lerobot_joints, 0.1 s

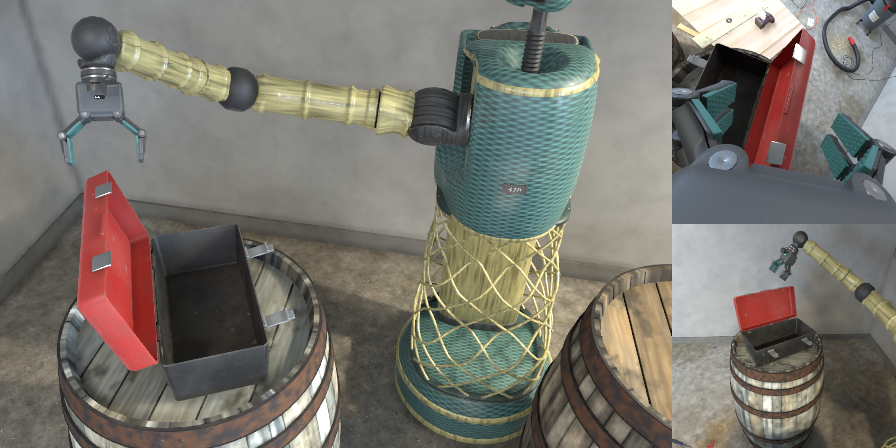R joints 144 83 70 74 103 90 -36, 653 -847 1278, 59 21 -78, 46 -88 11, 112. Torso joints 595. Camera 1505 -243 1894, -77 -15 -62, -20 98 1
{"j1.pos": 144.2, "j2.pos": 83.1, "j3.pos": 70.4, "j4.pos": 74.2, "j5.pos": 103.0, "j6.pos": 90.3, "j7.pos": -36.4, "grip.pos": 100, "t1.pos": 595.0}

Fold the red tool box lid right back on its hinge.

{"j1.pos": 144.1, "j2.pos": 83.2, "j3.pos": 70.4, "j4.pos": 74.0, "j5.pos": 103.1, "j6.pos": 90.2, "j7.pos": -36.6, "grip.pos": 100, "t1.pos": 595.0}
